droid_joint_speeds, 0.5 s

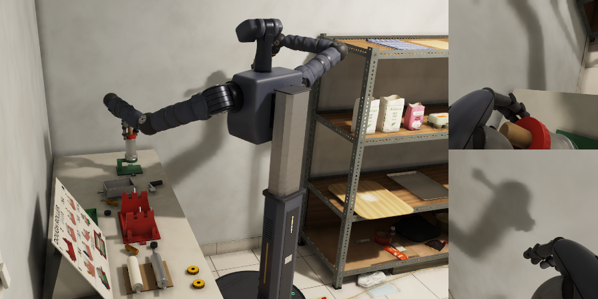R joints 17 112 -7 112 101 -57 22, 458 -439 447, 0 0 -100, 100 0 0, 96, tips 15 -12 123, 21 106 124, 4 106 125, -13 107 122, -28 104 102. L joints 59 25 -31 47 73 -83 -67, 672 247 194, 1 0 -100, -34 94 0, 58, tips 16 -9 125, 25 -82 126, 6 -82 126, -10 -41 56, -22 -42 51. Torso joints 800. Base. Camera -1157 1358 961, 67 -64 -37, -68 -73 4

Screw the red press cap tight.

[-0.01, 0.00, 0.00, -0.01, 0.00, 0.00, -0.01, 0.00, 0.000, 0.000, 0.000, 0.000, 0.000, 0.000, 0.000, 0.000, 0.000, 0.000, 0.000, 0.000, 0.000, 0.000, 0.000, -0.43, 0.18, 0.01, 0.96, -0.88, 0.44, 2.06, 0.30, -0.002, 0.002, 0.000, -0.002, -0.007, 0.000, 0.000, -0.008, -0.002, 0.001, 0.002, 0.018, 0.000, 0.005, 0.016, 0.000, 0.000, 0.000, 0.002]
